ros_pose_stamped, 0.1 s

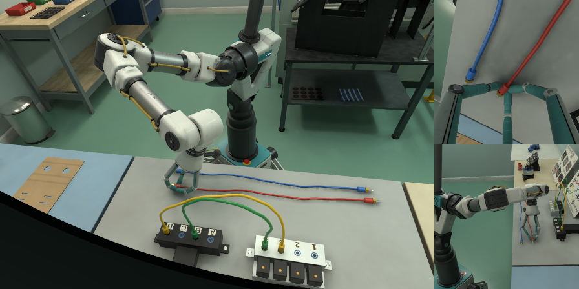R 299 -575 14, -30 -27 -91, 66 -75 0, 9, tips 0 -15 199, 4 7 197, -6 6 197. Base. Camera 814 -771 712, -58 42 -70, 65 76 -8
pose: {position: {x: 0.2988, y: -0.5747, z: 0.0137}, orientation: {x: 0.916, y: 0.344, z: -0.194, w: 0.074}}
gripper: {position: 0.0085}
thumb: {thumb_x: 0.0000, thumb_y: -0.0151, thumb_z: 0.1991}
index: {index_x: 0.0040, index_y: 0.0071, index_z: 0.1968}
middle: {middle_x: -0.0060, middle_y: 0.0064, middle_z: 0.1971}
base: {forward: 0.0000, left: 0.0000, turn_left: 0.000}

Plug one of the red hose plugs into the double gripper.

pose: {position: {x: 0.2986, y: -0.5749, z: 0.0310}, orientation: {x: 0.916, y: 0.343, z: -0.194, w: 0.075}}
gripper: {position: 0.0000}
thumb: {thumb_x: 0.0000, thumb_y: -0.0021, thumb_z: 0.1950}
index: {index_x: 0.0020, index_y: -0.0044, index_z: 0.1938}
middle: {middle_x: -0.0055, middle_y: -0.0027, middle_z: 0.1961}
base: {forward: 0.0002, left: 0.0000, turn_left: 0.000}
